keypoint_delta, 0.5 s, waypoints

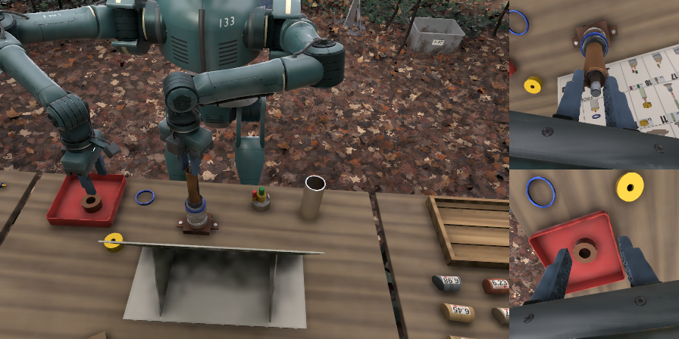R -361 705 613, 1 100 -1, -12 0 -99, 55. L -125 638 603, 0 100 0, 85 0 -53, 23. Base. Camera 1633, 3 73 69, 100 -4 0

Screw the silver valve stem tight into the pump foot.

R500500500 L500500500502500542498500458 B500500500
